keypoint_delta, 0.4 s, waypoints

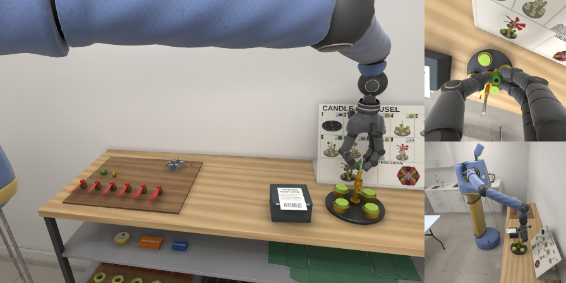R 451 493 870, 1 100 1, 99 -1 12, 15, tips 0 -20 177, 15 18 178, -15 18 178. Base. Camera 638, -2 41 91, 100 5 0

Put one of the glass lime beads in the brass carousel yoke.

R500519501514500501485501497t500512495i500492497m500490496 B500500500
